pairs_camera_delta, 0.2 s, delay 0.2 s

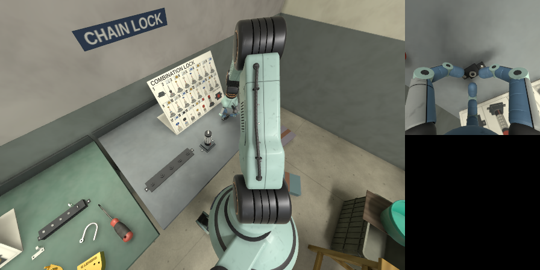R 152 -125 873, 0 59 81, -95 -26 18, 29, tips 0 -25 133, 18 10 133, -18 10 133. Base. Camera 672, 0 -58 -82

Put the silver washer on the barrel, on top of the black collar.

position x=+2 y=-1 z=+4 rotation rx=+0.2 ry=+0.1 rz=-0.1 grip=-10 thumb thumb_x=+0 thumb_y=+5 thumb_z=-1 index index_x=-4 index_y=-1 index_z=-2 middle middle_x=+3 middle_y=-2 middle_z=-2 | base forward=+0 left=+0 turn_left=+0.0
